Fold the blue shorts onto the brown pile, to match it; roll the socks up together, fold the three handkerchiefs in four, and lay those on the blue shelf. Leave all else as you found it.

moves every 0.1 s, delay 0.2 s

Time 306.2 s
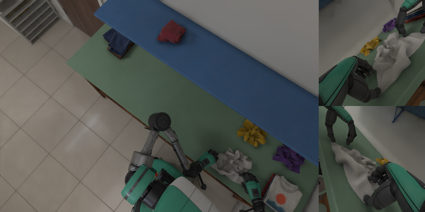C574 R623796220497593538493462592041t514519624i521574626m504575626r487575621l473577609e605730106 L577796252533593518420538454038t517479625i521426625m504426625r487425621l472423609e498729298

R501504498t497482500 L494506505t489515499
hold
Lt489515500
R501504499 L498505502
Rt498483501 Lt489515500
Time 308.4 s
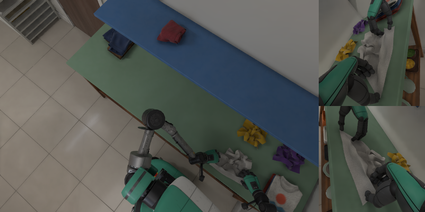C574 R622798221498600509484491598017t516534622i521562623m504569624r487568621l472570609e614730115 L577798251509600503401509493048t510488624i521426625m504426625r487425621l472423609e490714298

R500502501 L500502499t503495500
R501503500t500495500m500501500 Lt504494500
Rt500495500 L501502500t504493500
Rt499494500 Lt505492500
Lt505491500
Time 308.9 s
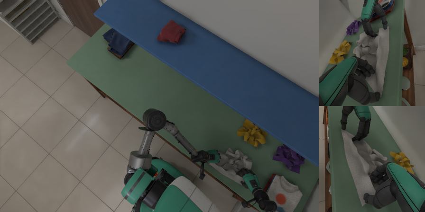C574 R622798222499600505482495598037t515522624i521574625m504574625r487575621l472577609e615730117 L577798251504600501400504500046t512486625i521426625m504426625r487425621l472423609e491711297

Rt499493501 L501502499500500499500t505490500
Lt505490499
Rt499493501 Lt505489499
R501503499t499492501 Lt505490499
Lt505491499
Rt499492501
Rt499491501
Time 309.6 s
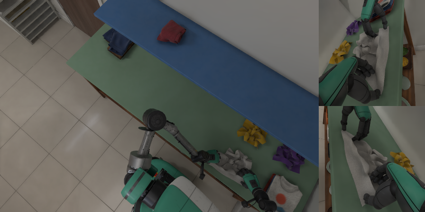C574 R622798222499600505482495598038t515521624i521574625m504574625r487575621l472577609e616730117 L577798251504600501400504500041t515482624i521426625m504426625r487425621l472423609e492711297

hold
R501503498502501500500
R501502497504501500500t499491501 Lt502495500
R501502495507502501500t499491501 L502502500500500500500
R501503494510502502500
